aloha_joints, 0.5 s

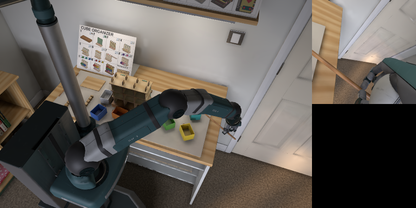R joints -43 62 66 30 -7, 546 475 134, -12 -22 -97, 63 74 -25, 0, tips 18 35 106, 20 53 108, 7 45 63. Torso joints 758. Base. Camera 380 -254 1108, -19 62 -76, 94 33 3
[-0.758, 1.074, 1.147, 0.521, -0.129, 0.00, 0.018, 0.035, 0.106, 0.020, 0.053, 0.108, 0.007, 0.045, 0.063, 0.758, 0.000, 0.000, 0.000]

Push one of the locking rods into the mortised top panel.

[-0.937, 1.015, 1.134, 0.783, -0.193, 0.00, 0.019, 0.040, 0.104, 0.020, 0.048, 0.105, 0.007, 0.045, 0.063, 0.757, 0.000, 0.000, 0.000]
